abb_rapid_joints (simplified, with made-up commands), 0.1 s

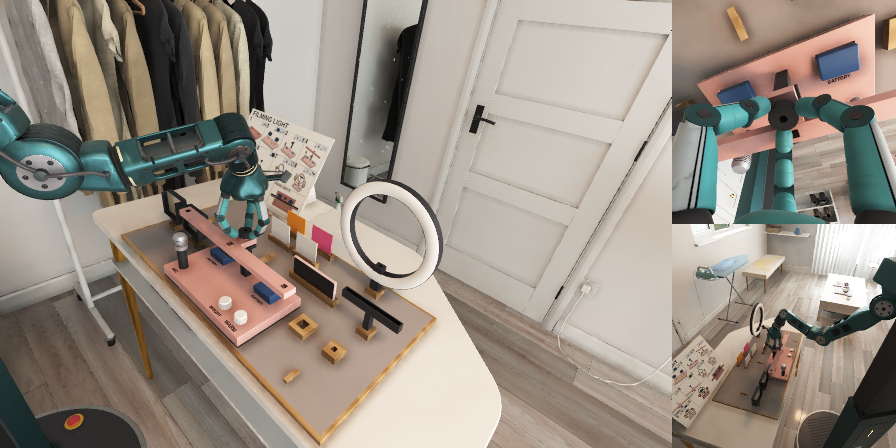R joints -43 32 72 34 -83 121, 409 388 167, 0 -1 -100, 24 -97 1, 30, tips 0 -24 151, 18 11 151, -21 12 152. Torso joints 811. Base. Camera 739 -209 595, -18 84 -51, 96 27 11
MoveAbsJ [-42.9,31.5,71.6,34.1,-82.8,120.9], v10, fine, tool0;
g_MoveTo 29.6;
Set_thumb [0.0,-23.8,151.1];
Set_index [18.5,10.7,151.2];
Set_middle [-20.9,12.1,151.6];
Set_torso [810.9];
Set_base [0.0,0.0,0.0];

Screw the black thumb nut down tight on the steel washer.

MoveAbsJ [-41.9,38.5,58.9,40.2,-95.6,94.7], v600, fine, tool0;
g_MoveTo 31.0;
Set_thumb [0.0,-24.8,152.1];
Set_index [20.5,11.7,152.2];
Set_middle [-20.9,12.1,152.6];
Set_base [0.1,0.0,0.0];
